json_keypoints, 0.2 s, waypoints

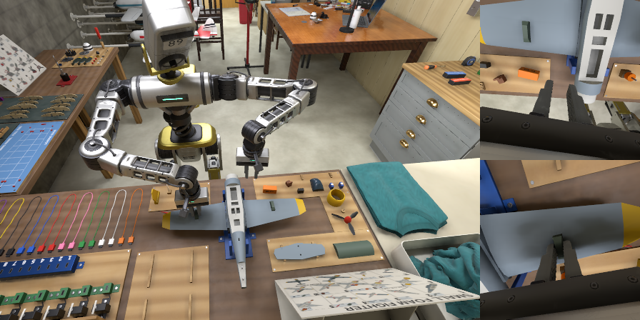R 436 52 80, 1 1 -100, 0 -100 -1, 13. L 359 271 178, 0 0 -100, -18 -98 0, 24. Base. Camera 913 159 851, -68 8 -72, 12 99 0
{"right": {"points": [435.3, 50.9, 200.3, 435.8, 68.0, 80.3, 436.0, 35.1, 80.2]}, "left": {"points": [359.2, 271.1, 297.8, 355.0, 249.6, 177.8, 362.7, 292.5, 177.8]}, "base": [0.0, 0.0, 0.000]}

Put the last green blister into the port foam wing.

{"right": {"points": [433.5, 52.2, 200.2, 434.1, 63.0, 80.3, 434.3, 43.0, 80.2]}, "left": {"points": [359.6, 271.5, 297.7, 355.1, 249.7, 177.8, 362.6, 292.6, 177.7]}}
